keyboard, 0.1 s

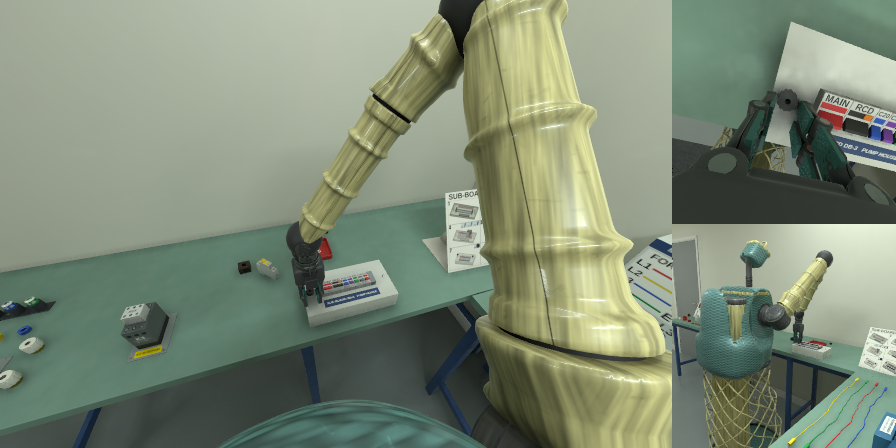R -74 590 399, 1 100 0, 96 -1 27, 29. Base. Camera 676, 0 62 78, 100 0 0

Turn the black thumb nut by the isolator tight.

> a3 w11 x1
